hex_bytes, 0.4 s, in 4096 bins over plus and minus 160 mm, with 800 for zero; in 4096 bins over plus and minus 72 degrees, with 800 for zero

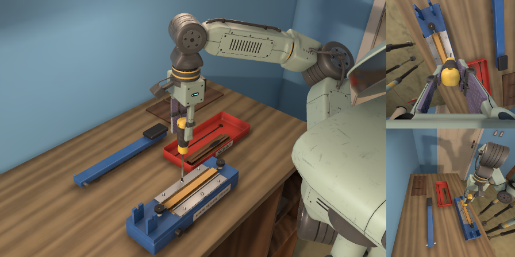R 0 554 787, 0 100 0, -51 0 86, 31. Base. Camera 793, 2 57 82, 100 -4 0

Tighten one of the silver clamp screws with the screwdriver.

8008017807F2802761D1F800800800
